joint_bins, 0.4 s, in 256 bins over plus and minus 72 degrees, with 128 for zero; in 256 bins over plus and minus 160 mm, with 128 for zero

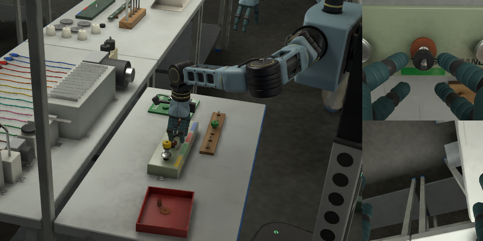R joints 112 55 -94 111 -73 98 147, 426 -204 285, 0 0 -100, 0 100 0, 112, tips 19 -66 131, 19 66 131, -19 66 131, -19 -66 131. L joints 41 93 -56 112 -94 75 -54, 375 438 90, 0 0 -100, 27 -96 0, 28, tips 18 22 131, 19 -22 131, -19 -22 131, -19 22 131. Torso joints 750. Base. Camera -331 1830 981, 40 -79 -47, -88 -48 6

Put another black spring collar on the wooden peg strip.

128 128 128 128 128 128 128 255 128 128 128 128 128 128 128 128 128 128 128 128 128 128 128 128 128 128 128 30 128 121 128 128 134 128 128 134 128 128 123 128 128 128 128 128
